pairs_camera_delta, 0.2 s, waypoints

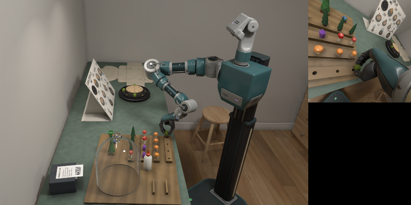R 71 167 1559, -6 87 49, -87 -28 40, 19, tips 15 28 124, 23 61 125, 7 63 125, -10 41 62, -21 40 56. Base. Camera 965, 6 -87 -49

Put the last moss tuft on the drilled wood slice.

position x=-26 y=-39 z=+10 rotation rx=-0.2 ry=+3.1 rz=+1.6 grip=-15 thumb thumb_x=+0 thumb_y=+5 thumb_z=-1 index index_x=-1 index_y=-3 index_z=-1 middle middle_x=+0 middle_y=-1 middle_z=+0 ring ring_x=+0 ring_y=+1 ring_z=-2 little little_x=+0 little_y=+1 little_z=-2 | base forward=+0 left=+0 turn_left=+0.0
